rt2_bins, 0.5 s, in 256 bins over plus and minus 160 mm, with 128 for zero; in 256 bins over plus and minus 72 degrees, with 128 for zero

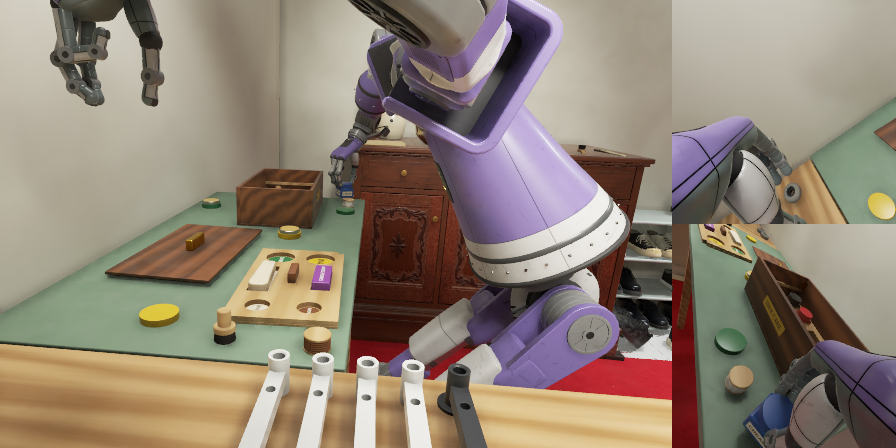R 241 -622 823, 0 0 -100, 70 72 0, 35, tips 15 20 124, 24 71 126, 6 70 125, -10 40 61. L 441 297 1072, 0 0 -100, -100 2 0, 45, tips 15 -9 125, 21 -71 127, 4 -67 126, -10 -40 66. Base. Camera 170 769 1072, 6 -96 -27, -100 -8 4

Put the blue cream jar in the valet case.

0 146 142 199 127 127 110 201 128 130 126 128 127 128 128 127 128 128 129 126 128 128 128 128 128 128 137 128 128 128 128 128 128 128 128 128 128 128 128 128 128 128
